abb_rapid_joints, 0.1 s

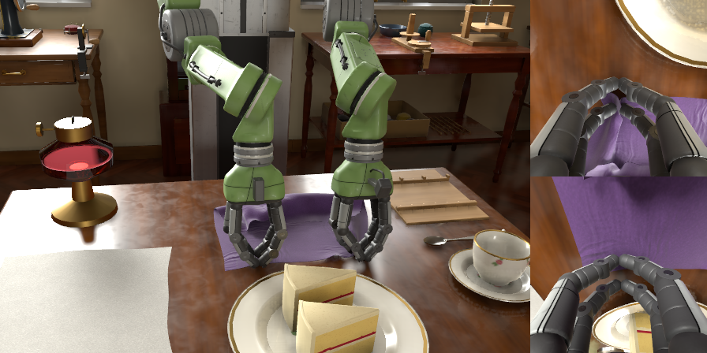R joints -13 14 24 52 149 94 77, 601 -88 779, 21 0 -98, 3 100 0, 0, tips 18 -6 147, 18 8 147, -18 10 147, -18 -4 148. L joints -13 12 41 31 22 -86 127, 612 85 781, 21 0 -98, -3 -100 0, 0, tips 18 5 148, 18 -6 149, -18 -9 148, -18 8 148. Torso joints 742. Base. Camera 1274 -225 1247, -88 20 -43, 20 98 3
T_ROB_R: MoveAbsJ [-13.3,14.3,24.4,51.8,148.7,94.4,76.8], vmax, fine, tool0;
T_ROB_R: g_MoveTo 0.0;
T_ROB_R: Set_thumb [18.4,-5.6,146.5];
T_ROB_R: Set_index [18.4,8.0,146.5];
T_ROB_R: Set_middle [-18.4,9.5,147.4];
T_ROB_R: Set_ring [-18.4,-3.7,147.9];
T_ROB_L: MoveAbsJ [-13.2,12.1,41.3,30.8,22.3,-85.9,127.1], vmax, fine, tool0;
T_ROB_L: g_MoveTo 0.0;
T_ROB_L: Set_thumb [18.3,5.2,148.1];
T_ROB_L: Set_index [18.4,-6.4,148.9];
T_ROB_L: Set_middle [-18.4,-9.4,148.0];
T_ROB_L: Set_ring [-18.4,7.8,148.0];
Set_torso [741.6];
Set_base [0.0,0.0,0.0];

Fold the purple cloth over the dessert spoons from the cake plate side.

T_ROB_R: MoveAbsJ [-13.2,14.4,24.3,51.7,148.8,94.3,76.8], vmax, fine, tool0;
T_ROB_R: g_MoveTo 0.1;
T_ROB_R: Set_thumb [18.4,-0.6,146.5];
T_ROB_R: Set_index [18.4,3.0,146.5];
T_ROB_R: Set_middle [-18.4,2.5,146.4];
T_ROB_R: Set_ring [-18.4,-0.2,146.7];
T_ROB_L: MoveAbsJ [-13.1,12.1,41.0,30.7,22.2,-85.5,126.9], vmax, fine, tool0;
T_ROB_L: Set_thumb [18.2,-17.8,136.1];
T_ROB_L: Set_index [18.4,25.6,129.9];
T_ROB_L: Set_middle [-18.4,20.6,131.0];
T_ROB_L: Set_ring [-18.4,-22.2,131.0];
